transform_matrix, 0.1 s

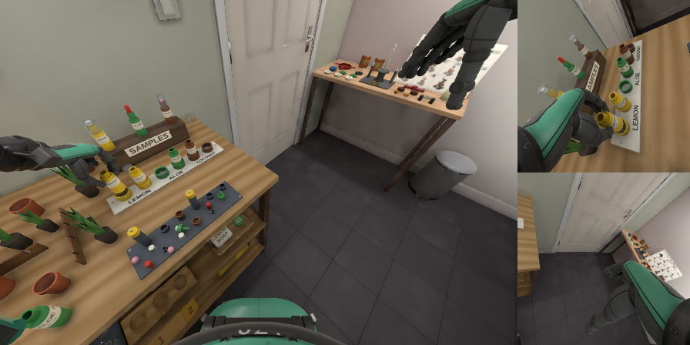R 425 -275 349, 0 -1 -100, 100 0 0, 96, tips 15 -12 123, 21 106 124, 4 106 125, -13 107 122, -28 104 102. L 437 420 98, 0 -1 -100, -99 16 0, 25, tips 15 -27 124, 23 -68 125, 6 -67 125, -10 -42 56, -22 -42 51. Base. Head 0 42. Camera 132 0 464, 66 0 -75, 0 -100 0
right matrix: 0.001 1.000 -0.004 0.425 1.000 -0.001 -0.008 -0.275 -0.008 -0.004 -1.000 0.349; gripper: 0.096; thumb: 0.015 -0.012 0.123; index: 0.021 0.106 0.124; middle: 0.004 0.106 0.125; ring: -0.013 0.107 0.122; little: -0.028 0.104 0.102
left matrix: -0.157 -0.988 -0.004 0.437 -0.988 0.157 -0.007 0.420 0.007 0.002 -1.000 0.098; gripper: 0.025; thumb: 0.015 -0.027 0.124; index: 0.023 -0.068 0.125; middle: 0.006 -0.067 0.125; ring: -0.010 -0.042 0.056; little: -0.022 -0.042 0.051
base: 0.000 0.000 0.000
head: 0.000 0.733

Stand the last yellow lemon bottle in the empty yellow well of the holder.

left matrix: -0.157 -0.988 -0.004 0.436 -0.988 0.157 -0.007 0.421 0.007 0.002 -1.000 0.096; gripper: 0.010; thumb: 0.016 -0.038 0.122; index: 0.023 -0.063 0.124; middle: 0.007 -0.062 0.124; little: -0.021 -0.042 0.051
